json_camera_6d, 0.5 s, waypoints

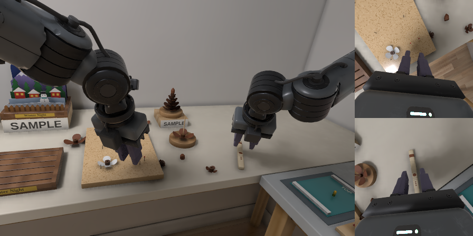R 187 66 632, 2 56 83, 98 17 -14, 32. L -105 83 507, 4 71 70, 93 23 -29, 22. Base. Camera 354, 10 -91 -41
{"right": {"position": [0.187, 0.066, 0.632], "rotation": [0.221, -0.808, 0.546, 0.975, 0.169, -0.144], "gripper": 0.032}, "left": {"position": [-0.105, 0.083, 0.507], "rotation": [0.369, -0.665, 0.650, 0.928, 0.232, -0.291], "gripper": 0.022}, "base": [0.000, 0.000, 0.000]}

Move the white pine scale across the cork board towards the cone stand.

{"right": {"position": [0.187, 0.066, 0.632], "rotation": [0.221, -0.808, 0.546, 0.975, 0.169, -0.144], "gripper": 0.032}, "left": {"position": [-0.153, 0.061, 0.525], "rotation": [0.419, -0.653, 0.631, 0.906, 0.253, -0.340], "gripper": 0.022}, "base": [0.000, 0.000, 0.000]}
